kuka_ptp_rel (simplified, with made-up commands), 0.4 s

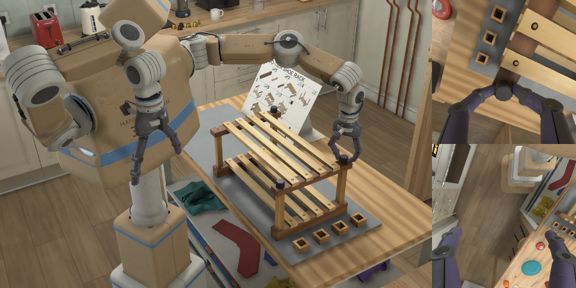R joints 144 28 -99 117 -84 50 88, 284 -199 527, 0 0 -100, 0 100 0, 126, tips 0 -74 146, 0 74 147. L joints 96 34 -127 46 -68 26 107, 482 458 240, 0 0 -100, -100 -1 0, 22, tips 0 19 146, 0 -19 146. Torso joints 750. Base. Camera 975 -862 1161, -52 67 -53, 81 59 -5

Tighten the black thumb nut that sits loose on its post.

R: PTP_REL {A1 0.07, A2 -0.07, A3 -0.03, A4 -0.15, A5 -0.07, A6 0.08, A7 -0.13}
L: PTP_REL {A1 1.37, A2 -0.09, A3 -3.67, A4 2.03, A5 2.78, A6 1.89, A7 -42.47}
L: GRIP(6.5)
L: SET_thumb({thumb_x 0.0, thumb_y 1.4, thumb_z 0.8})
L: SET_index({index_x 0.0, index_y -2.9, index_z 1.5})
